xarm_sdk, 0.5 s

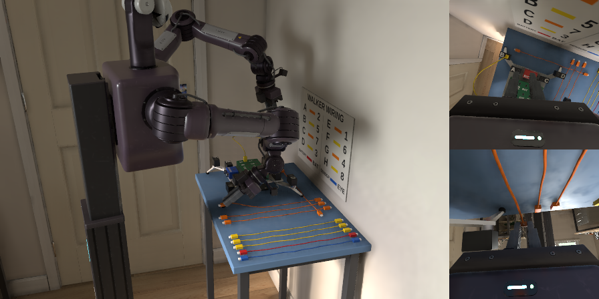R 304 3 48, -77 15 -62, -19 -98 0, 12. L 576 187 266, 27 3 -96, 10 -99 0, 19. Base. Camera -182 -1215 789, 34 86 -38, 93 -37 -2
right.set_servo_cartesian([304.4, 3.3, 48.0, 179.8, 51.6, -11.3])
right.set_gripper_position(92)
left.set_servo_cartesian([576.4, 187.3, 266.4, 179.9, -15.7, 5.9])
left.set_gripper_position(146)
base.move(0.0, 0.0, 0.0)

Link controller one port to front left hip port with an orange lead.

right.set_servo_cartesian([318.0, -20.1, 61.6, 180.2, 36.1, 3.2])
right.set_gripper_position(0)
left.set_servo_cartesian([576.5, 187.6, 266.3, 179.9, -15.7, 5.9])
base.move(0.0, 0.1, 0.0)
